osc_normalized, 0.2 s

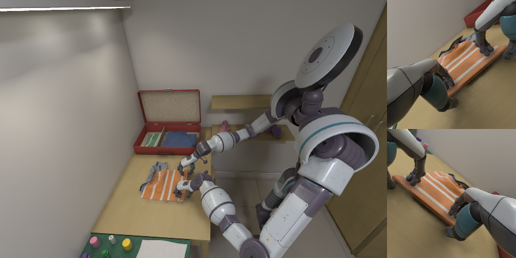R 633 -187 24, 11 2 -99, 98 19 11, 35, tips 21 30 153, 30 86 154, 6 86 155. L 627 5 24, 11 -3 -99, -98 18 -11, 34, tips 22 -31 153, 30 -85 155, 6 -85 155. Base. Camera 441 740 1056, 10 -82 -56, -99 -9 -6

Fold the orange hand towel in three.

[0.014, 0.006, 0.001, 0.009, -0.023, 0.000, 0.57, 0.000, 0.014, 0.001, 0.000, -0.006, 0.000, 0.000, -0.014, 0.001, 0.013, 0.001, -0.002, -0.011, -0.012, 0.000, 0.59, -0.001, -0.008, 0.004, 0.003, 0.011, 0.000, 0.000, 0.014, 0.004, 0.000, 0.000, 0.000]
